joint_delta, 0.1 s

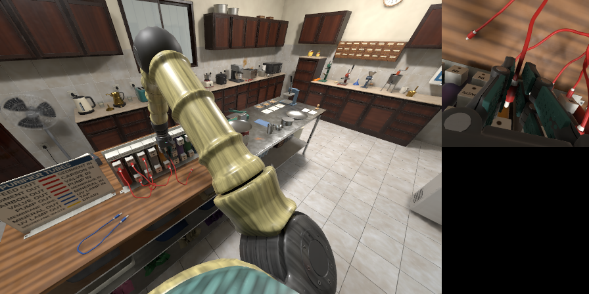R joints 128 12 -14 87 6 -40 -9, 808 -459 236, 0 0 -100, 23 97 0, 13. Torso joints 825. Base. Head -54 36. Camera 102 -71 845, 48 -65 -59, -80 -59 0

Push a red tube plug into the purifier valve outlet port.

R492502501483500491500487 B500500500
